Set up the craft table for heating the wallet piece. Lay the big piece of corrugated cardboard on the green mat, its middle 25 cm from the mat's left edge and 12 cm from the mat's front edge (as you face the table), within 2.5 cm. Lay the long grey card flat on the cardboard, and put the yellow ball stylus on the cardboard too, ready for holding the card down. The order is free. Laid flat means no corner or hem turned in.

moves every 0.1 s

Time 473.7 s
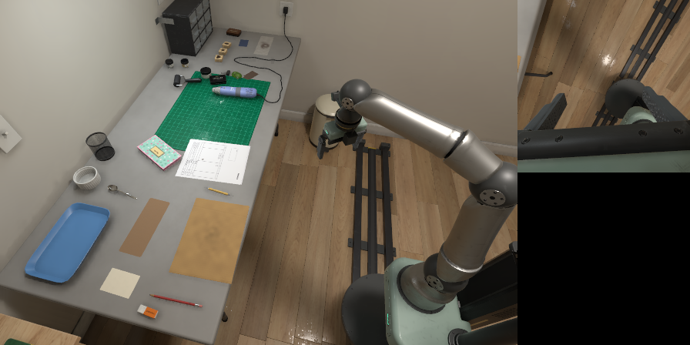C552 R562670404505599510595492531110e627626340

hold
R499500499500502501500
R497501499499506502500
R494503498498512503500
R490505496497519505500
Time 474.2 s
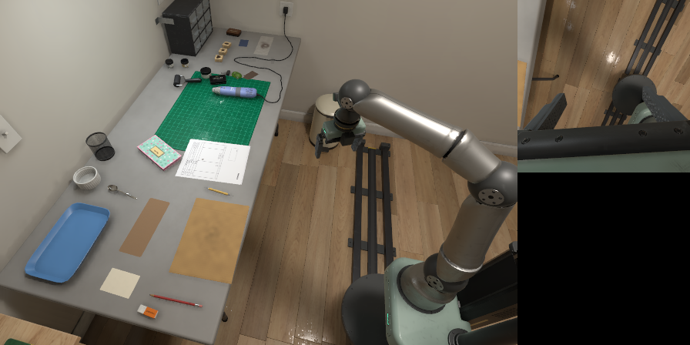C552 R560671403502600507598497518110e627626341

R487506494497526508500
R484508494496531509500
R483508494495532510500
R483508495495533510500
R483507495496533510500
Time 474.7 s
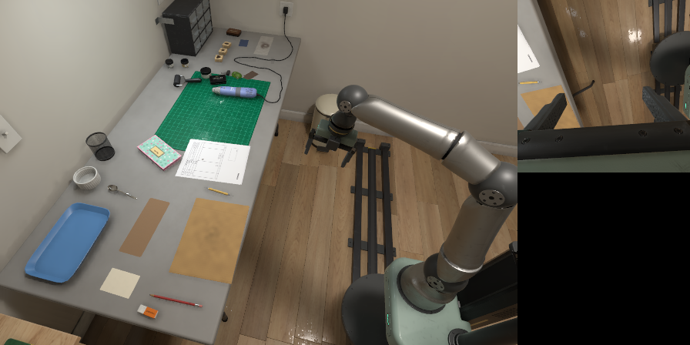C552 R551675400487599502590513459110e627626340

R483508495496533510500
R483507495495533510500
R483507495495533510500
R483508495495533510500
R484507496496533510500
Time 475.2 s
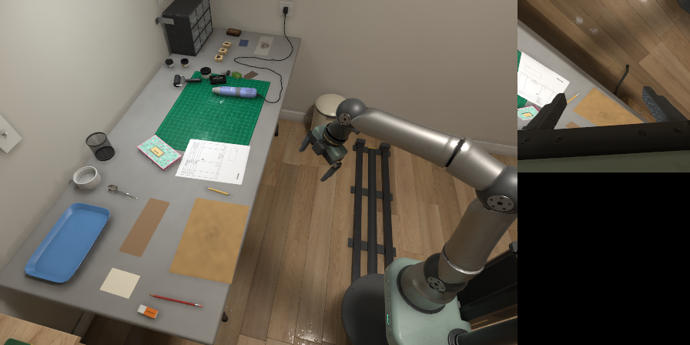C552 R541680397471595507545520413110e629625337

R484507496494533509500
R483507495492532509496
R483507495489531510500
R484507494487530510497
R484507495485529510500
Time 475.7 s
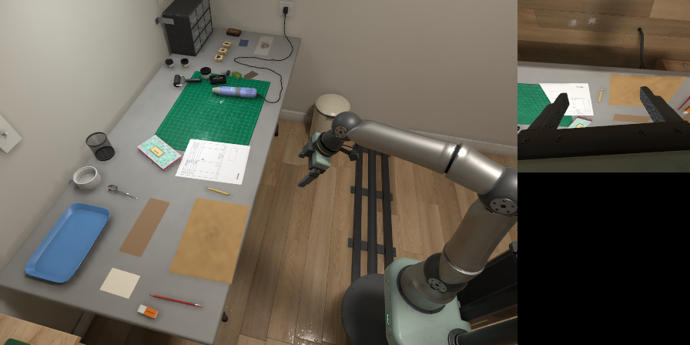C552 R532684394460591509485504401103e629625335

R483507494483528510497
R483507494483528510500
R483507494483529511497
R483507494483529511500
R484507495483528510497
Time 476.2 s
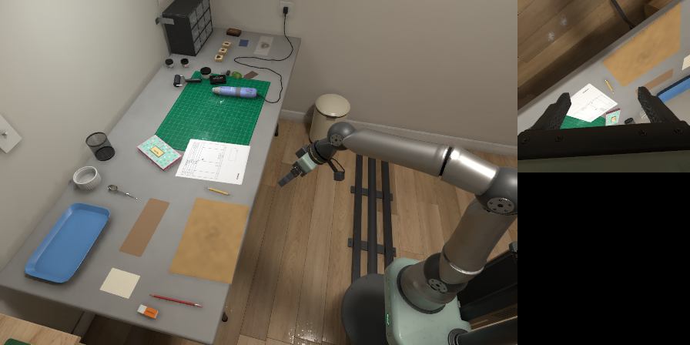C552 R523688391447584506439467428094e628625336

R484506495483528510500
R484506495484529511500
R484507496484529510500
R484507496483528510496
R484507496481527510500
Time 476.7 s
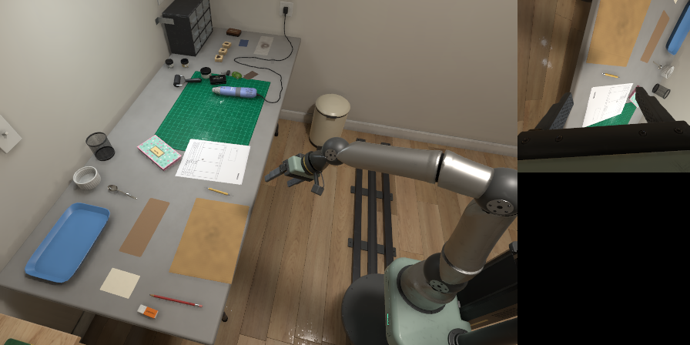C552 R515691389437577512423441477090e627625335

R484506495480527509500
R484508495479526508500
R485508494477524508500
R485508495476524508500
R484507494476524507500
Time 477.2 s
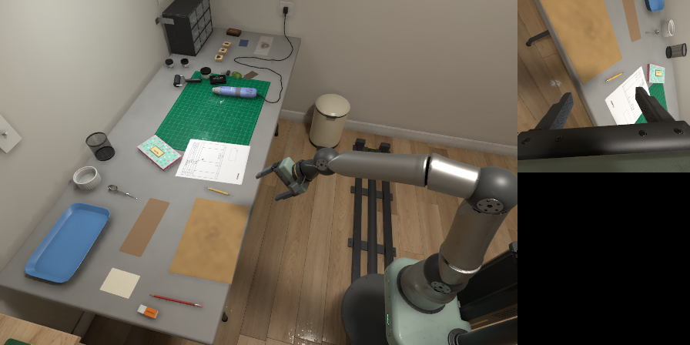C552 R506695386432572512437433540090e622626337

R484507494476524507500
R485507494476524508500
R485507494476524508500
R484508495476524507500
R484507495476524507500
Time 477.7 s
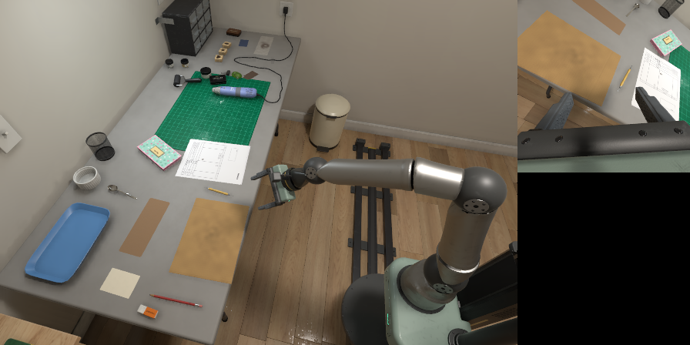C552 R498699383428568512476458588090e616628338

R485508494476523508500
R486507495478522508500
R487506496481520506500
R490504497485515504500
R494503498490509503500
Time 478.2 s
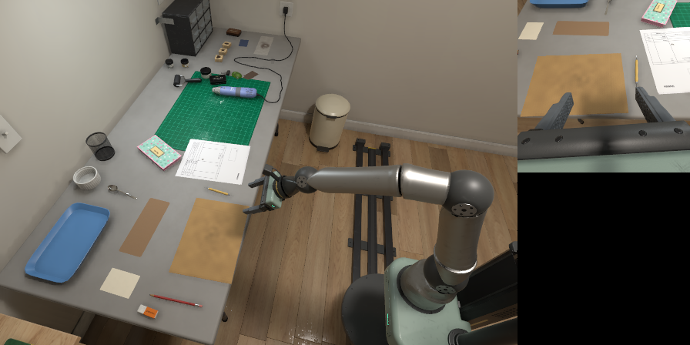C552 R490703380425565515515495599090e610629337

R497501499495505502500
hold
R500500500
R500500501500500500500
R500500500
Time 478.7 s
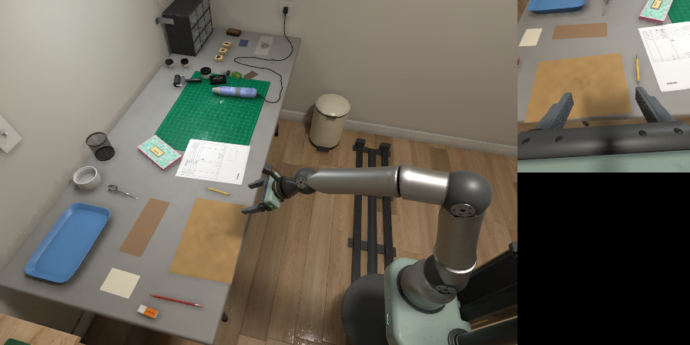C552 R490703380425564515520500598090e610630337

B500505500
B500518500
B500534500
B500543500
B501541500
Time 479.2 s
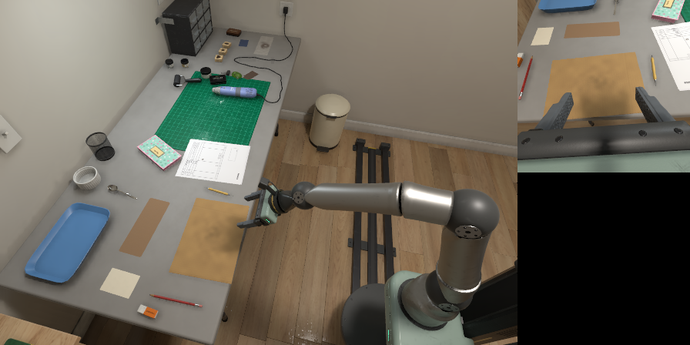C552 R486703365425564515520500598090e607630325

B501529500
B500513500
hold
hold
hold
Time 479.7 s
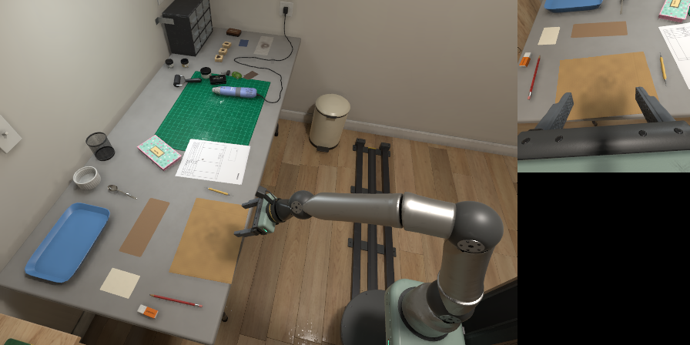C552 R485703360425564515520500598090e605630318

hold
hold
R495503501
R488506502
R478512504
R469516505500500499500
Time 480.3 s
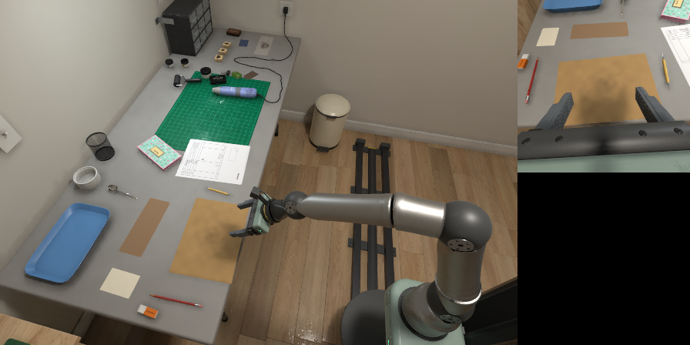C552 R480706361425564515520500598090e600632319

R460522507
R456523508500499499500
R454525509
R453525508
R453525508500500500500
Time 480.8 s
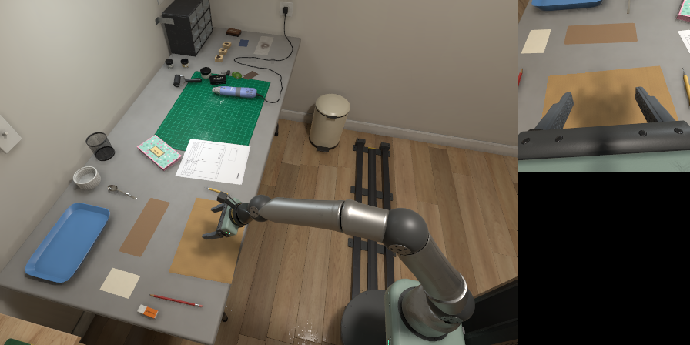C552 R455719365426566514519500598090e576647323

R454524509
R455525508500499500500
R457525509
R463522507500500500500
R471519506
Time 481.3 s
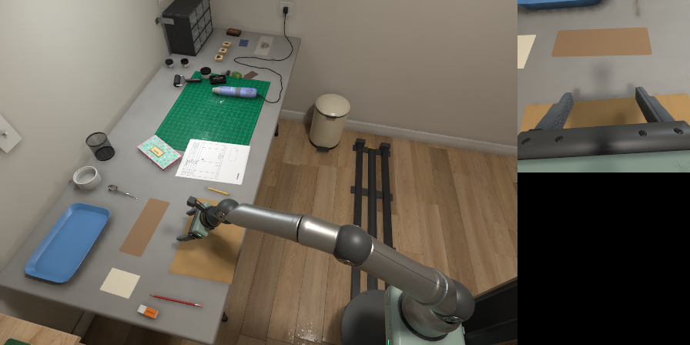C552 R432732369427567513518500598090e555673326

R480514504
R488510503
hold
hold
R500499500
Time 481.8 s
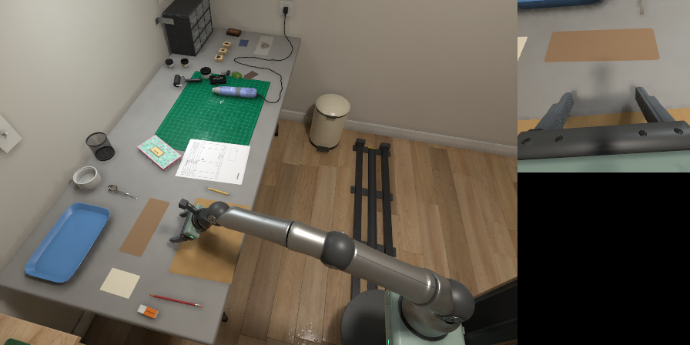C552 R426737371427567514518500598090e551683327

hold
hold
R500502500
R500504500
R500507500
R501509500
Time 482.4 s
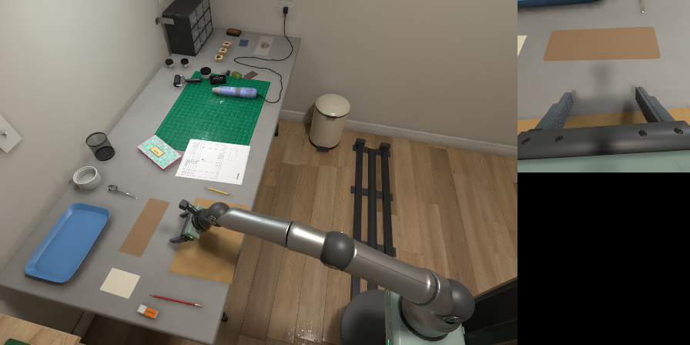C552 R426738371427567514518500598090e551683327

R504509500
R507508499
R510505498
R514503496500500501500
R519502496
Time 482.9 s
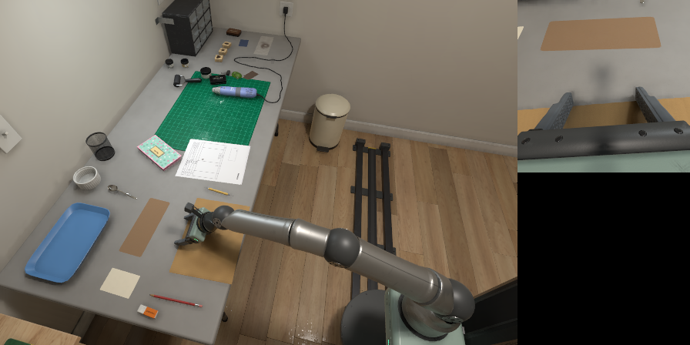C552 R430741370426566514518500598090e554677327

R522503495500500501500
R521503496
R518503496500500500500
R513503497
R509503498
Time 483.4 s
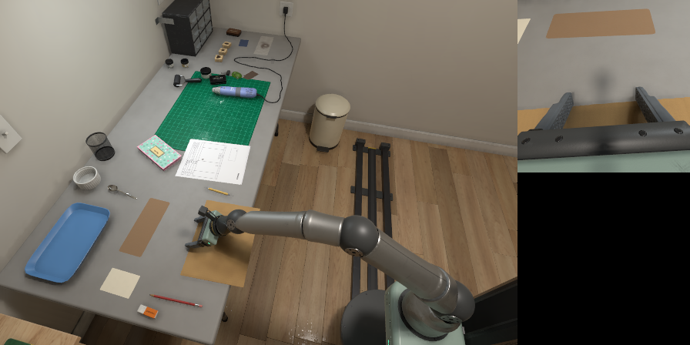C552 R440741368424564514519500598090e561666330

hold
R502503499
hold
hold
hold
R501499500501499500500
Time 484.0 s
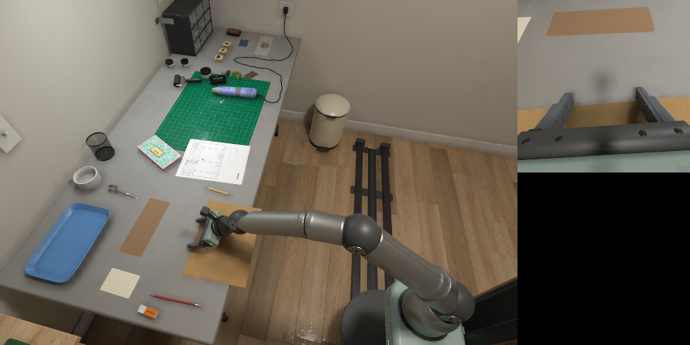C552 R441741367424564514519500598090e562665330

R501494500502498500497
R504488500505496501500
R509484499509495503496
R517484499512494504500
R522486496514493504494
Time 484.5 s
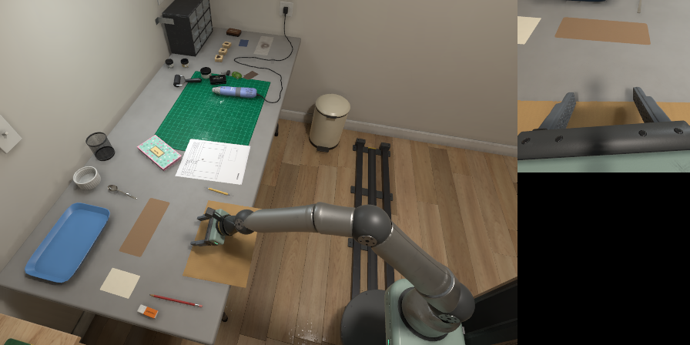C552 R445735367421559517511488599083e569659335

R526488496515492504500
R529490495516491503494e532485526
R530490495517491504500
R529490493517491504495
R529491495516492504500
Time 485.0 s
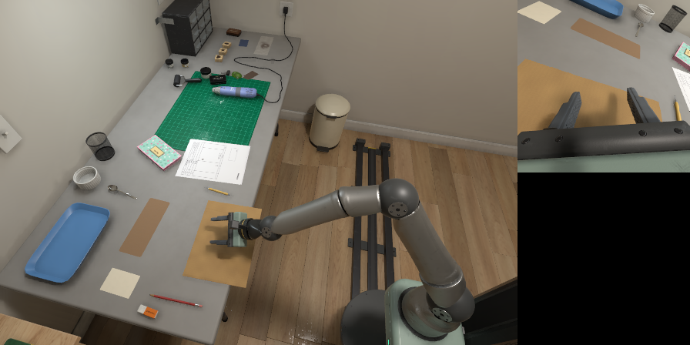C552 R461729364414547520498458591066e586650348

R529491493516492504494
R529492494516492504500
R529491494516492504495
R529495494517492504500
R529499494517493504497
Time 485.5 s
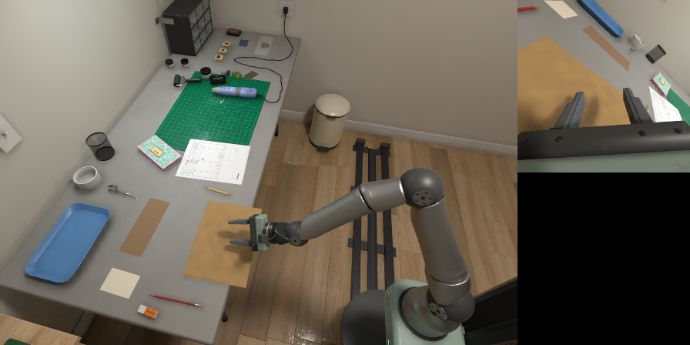C552 R477725361408533519490431572055e598644351

R528504495517494504500
R527508495517495504497e503497497
R527513495518496504500
R527514494518497504500
R526515495518497504500
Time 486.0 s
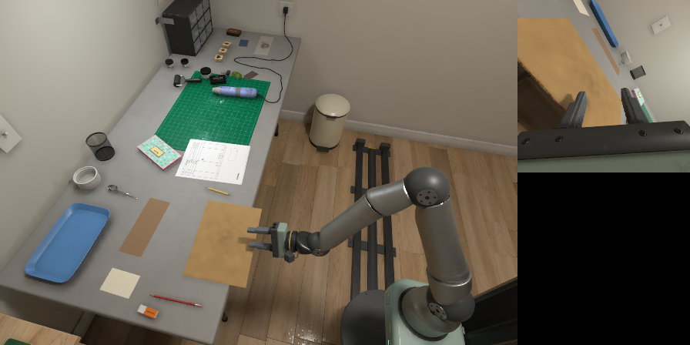C552 R493729358404519520491411544049e600643351

R524516495518497504496
R519518497518497504500
R512518498518498504500
R503518500516498504500
R494517501514499503494
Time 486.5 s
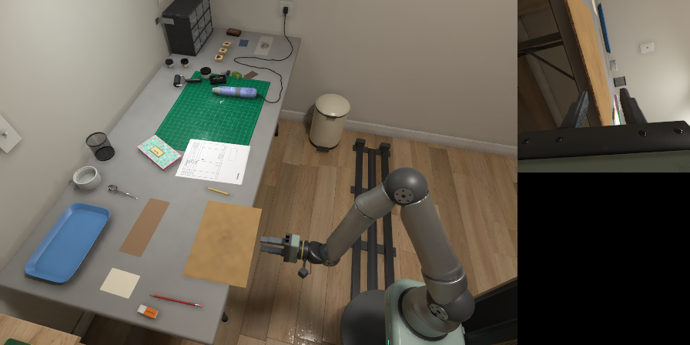C552 R501739356402505519497401511045e592652357

R484513503510500502500
R477508503507500502495
R476504505
R477501505
R483500503
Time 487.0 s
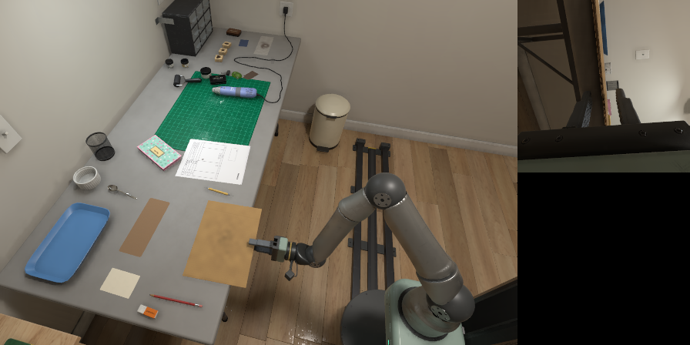C552 R491743358402500519500400500034e584660359

R489500502
R495500502
R499500501500500500497
hold
hold
R500500500
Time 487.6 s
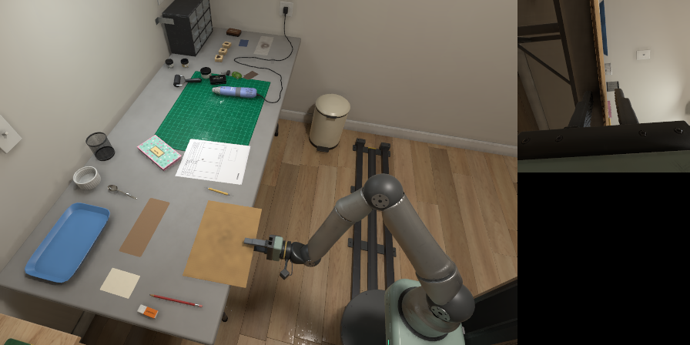C552 R487743359402500519500400500031e583661359

hold
hold
R500500500500500500469
hold
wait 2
R500498500
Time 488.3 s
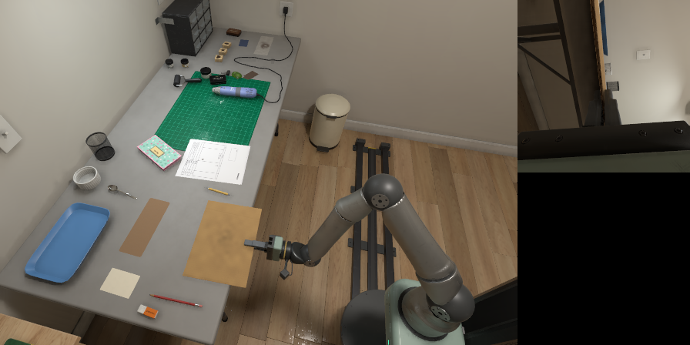C552 R487743359402500519500400500003e583661359

R500495500
R499489500500500499500
R497482500500500498500
R494475501499500495500
R489471502498501491500
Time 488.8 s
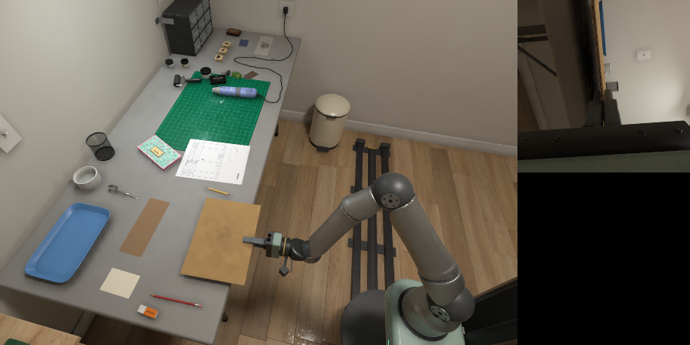C552 R486735359402504519496400501003e587654355

R485468502497501488500
R482467502497501486500
R481466503497502484500
R481466502496502483500
R482468502496502484500
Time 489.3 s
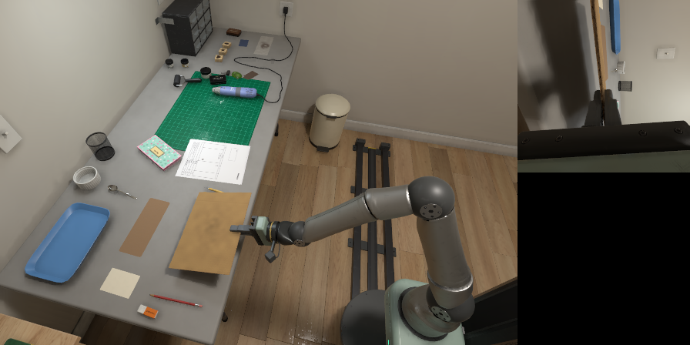C552 R476717360407532520469405507003e598639339

R485472502497501486500
R488478501498501489500
R492485501499501493500
R495492500499500496500
hold
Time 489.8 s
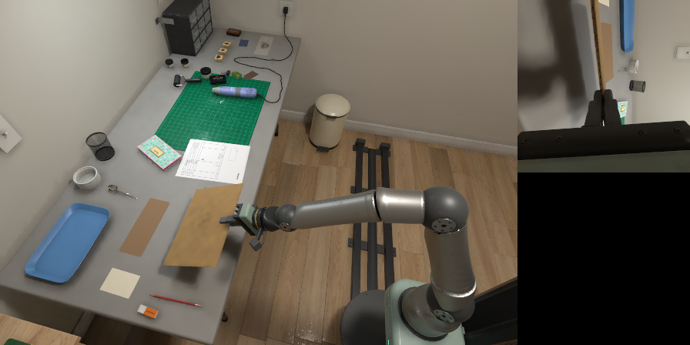C552 R470706361415549520452413511003e598635331

hold
hold
R500500500
B500499500
B500496500
B500490500
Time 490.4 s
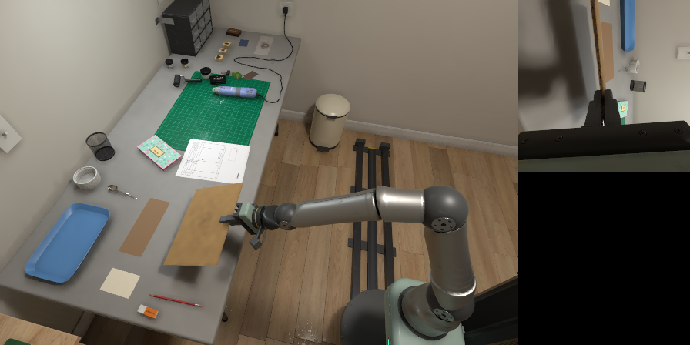C552 R470706361415549520452413511003e598635331

B499483500
B499475500
B500468500
B500462500
B500457500
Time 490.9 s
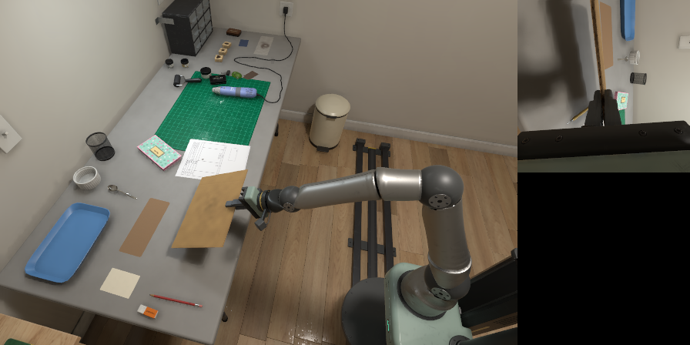C552 R474706378415549520452413511003e602635346

B500451500
B499446500
B499442499
B500438499
B500435500
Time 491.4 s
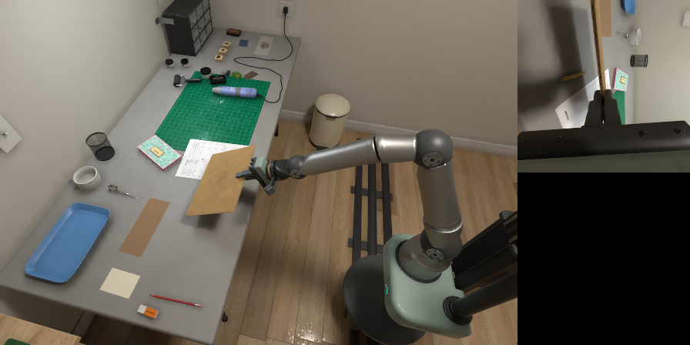C552 R482706409415549520452413511003e609635375

B499432500
B499430500
B500429500
B500429500
B500429500
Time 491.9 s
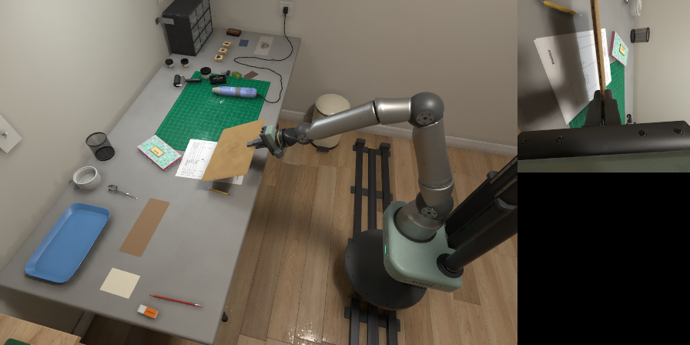C552 R491706447415549520452413511003e617635413

B500430500
B499432499
B499434499
B500437500
B500442500
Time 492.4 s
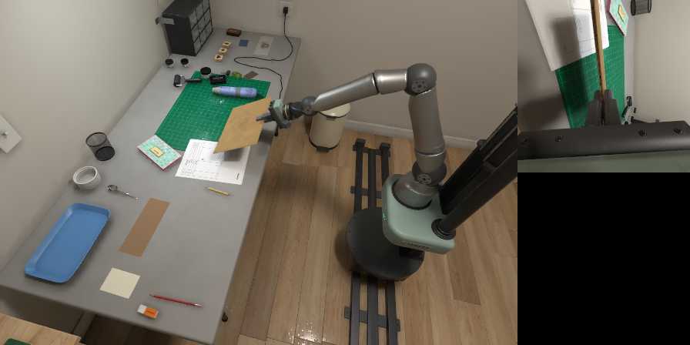C552 R498706480415549520452413511003e626635449

B500447500
B500451500
B499456500
B499462500
B500469500
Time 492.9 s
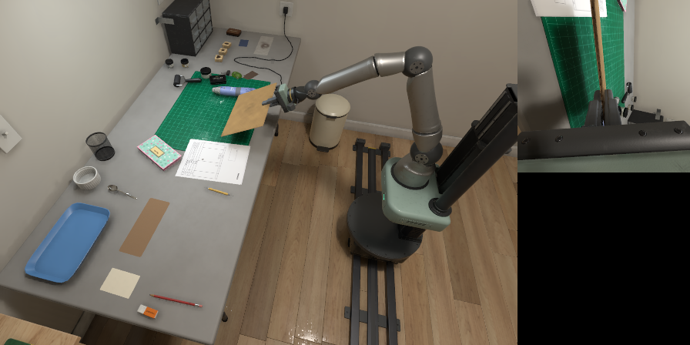C552 R505706505415549520452413511003e632635474

B501475500
B500482500
B499489500
hold
hold
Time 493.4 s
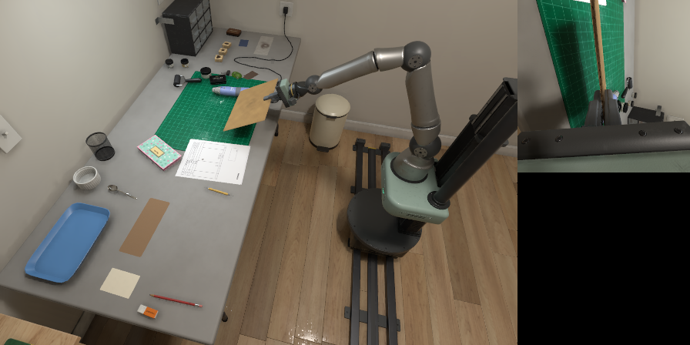C552 R506707513415549520452413511003e634635483

hold
hold
R499500500
R496502501
R491504502500500501500
R483508504500500502500
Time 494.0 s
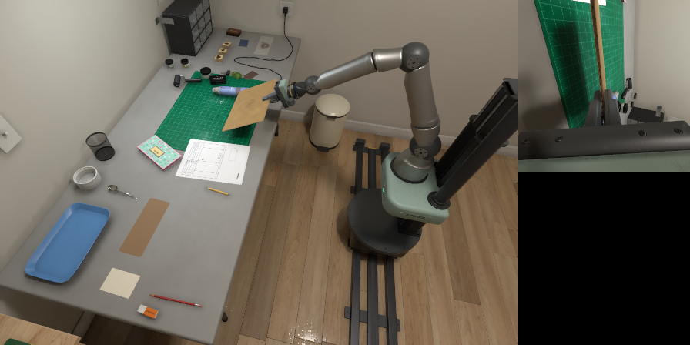C552 R504707513415548520453413511003e632636483

R476511505501500502500
R470514505501500503500
R467516506501500504500
R467518507
R471518506500500502500
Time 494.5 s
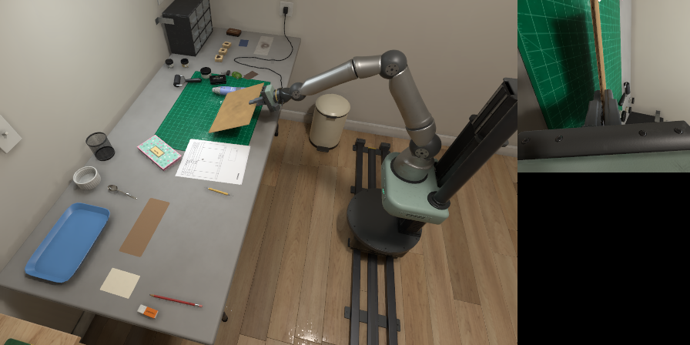C552 R488715517413544521457410510003e618647487

R479517504500500502500
R486516503
R492512502
R497510501500500500514
R500505500500500499507
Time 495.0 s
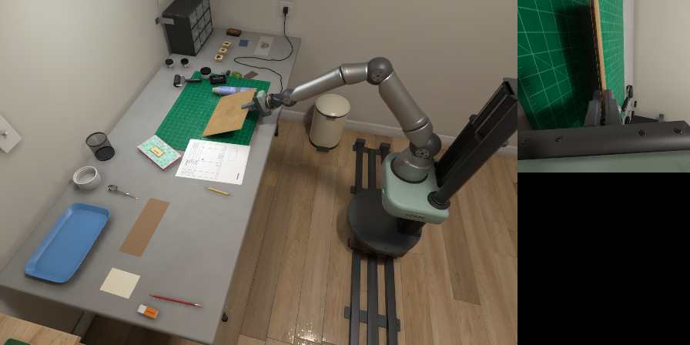C552 R481723518412543521458410510016e610654490

R501504500499500497507
R504507499498500494500
R508513498498500491523
R512518496498500489500
R514521497498500489525
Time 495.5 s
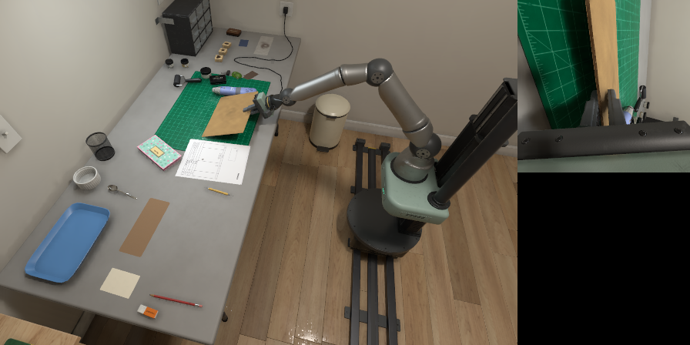C552 R484729517418554520447416512012e609654487

R514521497497500491500
R512516497498500493500
R509511497499500495500
R505507498499500497500
hold
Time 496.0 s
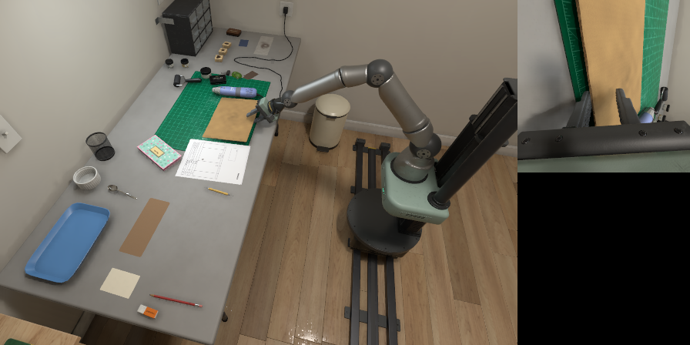C552 R490737516425564518438423515034e609653485

hold
R500500500
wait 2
R502500500
R504500499
R508498498
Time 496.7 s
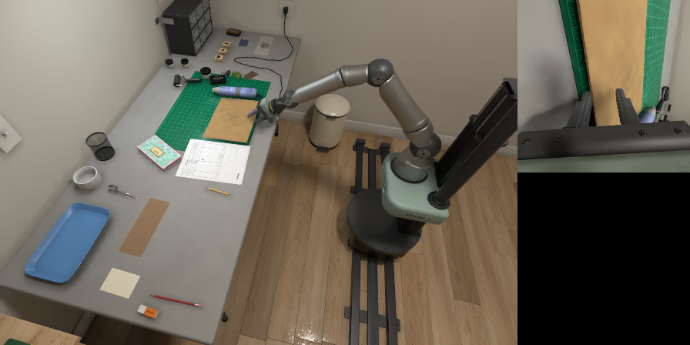C552 R491737516425564517438423515034e610653485

R512496497
R514491497500501500500
R514486497499502500500
R511484499497505502500
R508483502495508503500
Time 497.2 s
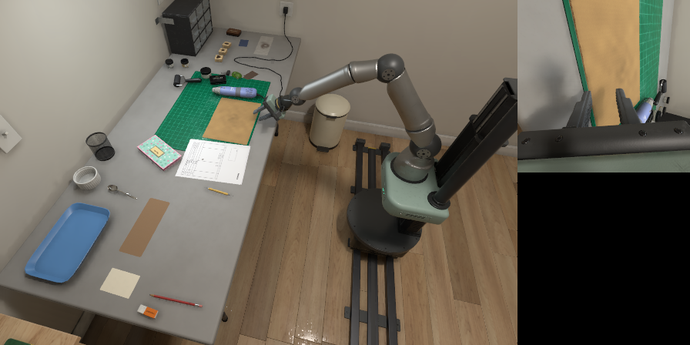C552 R498730515425563520440423521034e616647482

R505486503493510504500
R503490506491513505500
R502493507490515505500
R501493506490515505503
R502493507490515505500
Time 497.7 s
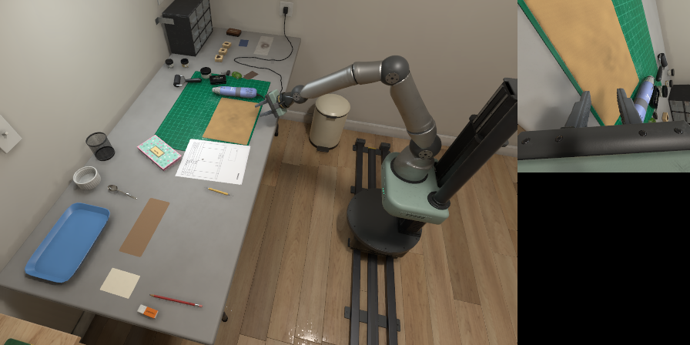C552 R499725518426561528456424548037e616644475

R502493508491515505500
R502493507491514506500
R501493506490514506500
R502493508490515505500
R501494506491515505500
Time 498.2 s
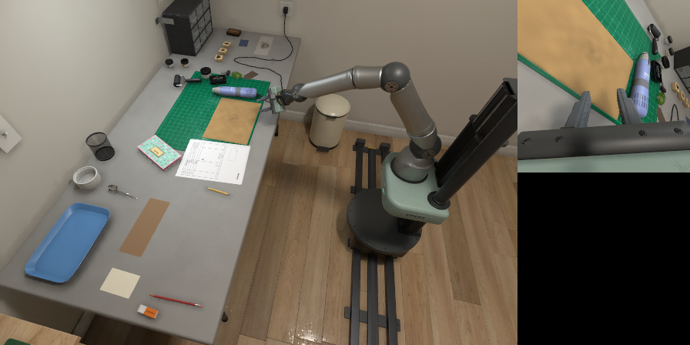C552 R500721522429559537480432571037e614644465

R502494507491515505500
R502494507490515505503
R502493507490515506500
R502494507491515506500
R502494507491515505500
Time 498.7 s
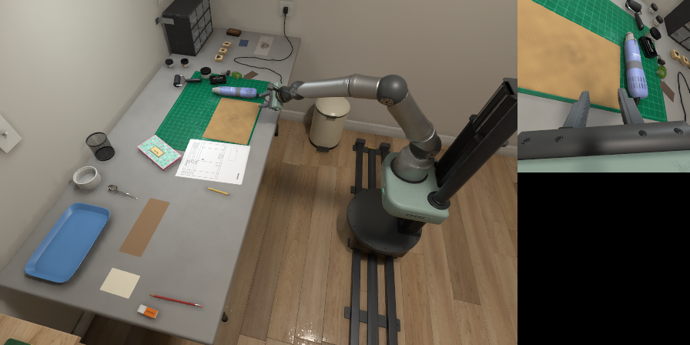C552 R502718526434560545509447584040e609648452

R502494507490513505500
R503493509489510505500e499501501
R504492512488506505500e504495515
R504492515486501505500e510490531
R503492517485497505500e514487543
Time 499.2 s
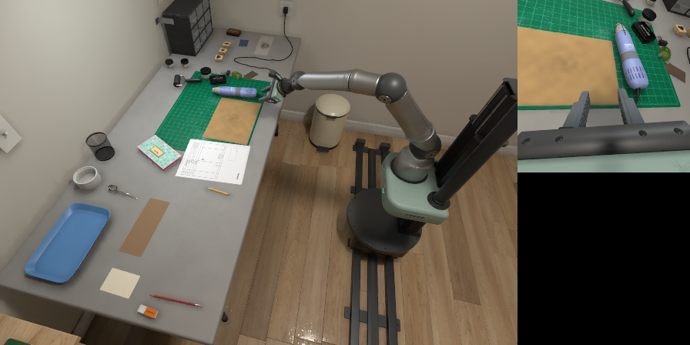C552 R503714532434564538524470592040e609648455

R504489520485494505500
R504489519484493505500
R504490517485493505500
R503491514488493505500
R502493511492495504500
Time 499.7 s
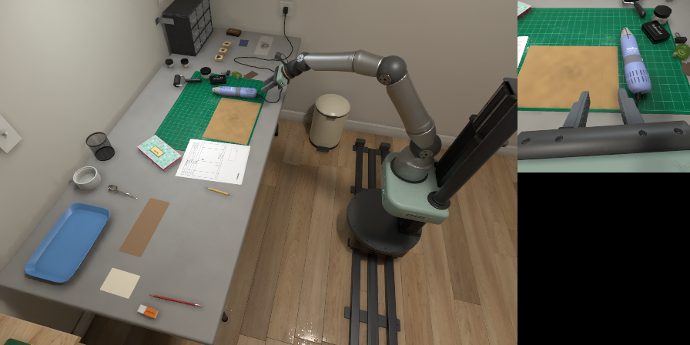C552 R505709541425565513514496599040e615645476

R501496507494497502500
R500498502497499501500
hold
hold
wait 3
B500499500
